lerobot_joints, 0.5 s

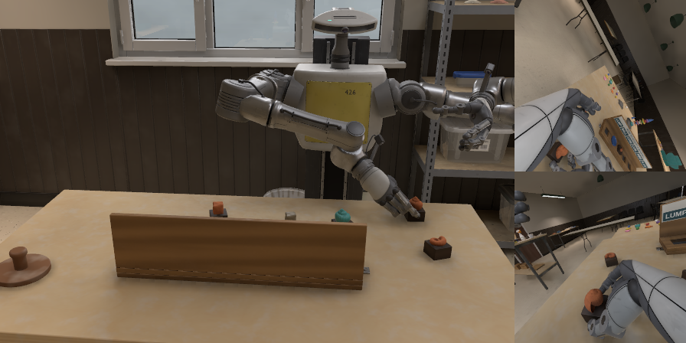R joints 94 30 -87 101 -142 37 -45, 564 213 30, -10 76 -64, 99 13 0, 32, tips 13 16 134, 17 83 136, 7 47 80, -11 43 71. L joints 5 81 19 124 -97 43 -60, 536 290 257, 48 -88 -6, -79 -46 41, 104, tips 9 10 133, 25 -112 135, 6 -113 135, -11 -113 131. Torso joints 551. Base. Camera 1819 17 601, -92 -16 -36, -17 99 -1
{"right_j1.pos": 94.0, "right_j2.pos": 29.8, "right_j3.pos": -87.2, "right_j4.pos": 101.1, "right_j5.pos": -142.3, "right_j6.pos": 36.9, "right_j7.pos": -45.3, "right_grip.pos": 31, "right_thumb_x.pos": 13.0, "right_thumb_y.pos": 16.3, "right_thumb_z.pos": 134.0, "right_index_x.pos": 16.6, "right_index_y.pos": 82.9, "right_index_z.pos": 135.5, "right_middle_x.pos": 6.8, "right_middle_y.pos": 46.8, "right_middle_z.pos": 79.8, "right_ring_x.pos": -10.8, "right_ring_y.pos": 43.2, "right_ring_z.pos": 71.3, "left_j1.pos": 4.9, "left_j2.pos": 81.1, "left_j3.pos": 19.5, "left_j4.pos": 124.1, "left_j5.pos": -97.0, "left_j6.pos": 43.0, "left_j7.pos": -60.0, "left_grip.pos": 100, "left_thumb_x.pos": 8.8, "left_thumb_y.pos": 9.9, "left_thumb_z.pos": 133.1, "left_index_x.pos": 24.9, "left_index_y.pos": -112.5, "left_index_z.pos": 134.8, "left_middle_x.pos": 6.5, "left_middle_y.pos": -112.5, "left_middle_z.pos": 135.3, "left_ring_x.pos": -11.4, "left_ring_y.pos": -113.3, "left_ring_z.pos": 131.3, "t1.pos": 551.1, "forward.pos": 0.0, "left.pos": 0.0, "turn_left.pos": 0.0}

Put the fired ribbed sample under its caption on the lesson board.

{"right_j1.pos": 93.7, "right_j2.pos": 29.2, "right_j3.pos": -87.0, "right_j4.pos": 100.8, "right_j5.pos": -142.7, "right_j6.pos": 37.2, "right_j7.pos": -45.1, "right_grip.pos": 10, "right_thumb_x.pos": 13.5, "right_thumb_y.pos": 29.0, "right_thumb_z.pos": 132.2, "right_index_x.pos": 17.3, "right_index_y.pos": 65.0, "right_index_z.pos": 132.8, "right_middle_x.pos": 6.8, "right_middle_y.pos": 46.8, "right_middle_z.pos": 76.7, "right_ring_x.pos": -10.8, "right_ring_y.pos": 43.2, "right_ring_z.pos": 68.3, "left_j1.pos": 4.9, "left_j2.pos": 81.1, "left_j3.pos": 19.5, "left_j4.pos": 124.1, "left_j5.pos": -97.0, "left_j6.pos": 43.0, "left_j7.pos": -60.0, "left_grip.pos": 100, "left_thumb_x.pos": 8.8, "left_thumb_y.pos": 9.9, "left_thumb_z.pos": 133.1, "left_index_x.pos": 24.9, "left_index_y.pos": -112.5, "left_index_z.pos": 134.8, "left_middle_x.pos": 6.5, "left_middle_y.pos": -112.5, "left_middle_z.pos": 135.3, "left_ring_x.pos": -11.4, "left_ring_y.pos": -113.3, "left_ring_z.pos": 131.3, "t1.pos": 551.1, "forward.pos": 0.0, "left.pos": 0.0, "turn_left.pos": 0.0}
